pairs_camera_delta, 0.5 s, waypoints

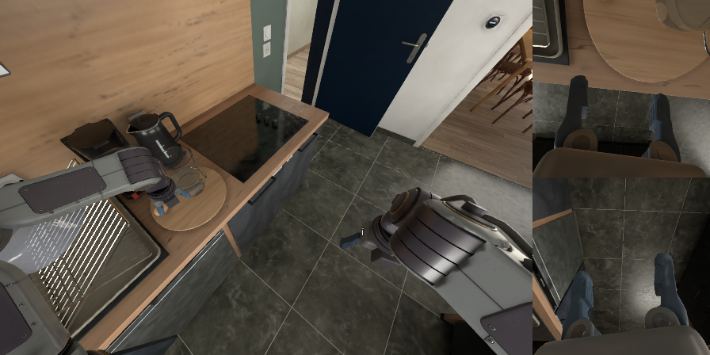R 215 158 385, 0 59 80, 93 29 -21, 72. L -292 80 563, -11 50 86, 72 -56 42, 72. Base. Camera 683, 0 -59 -80

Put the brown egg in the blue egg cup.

L: position x=-118 y=+21 z=+107 rotation rx=+2.8 ry=-24.5 rz=-24.7 | base forward=+0 left=+0 turn_left=+0.0
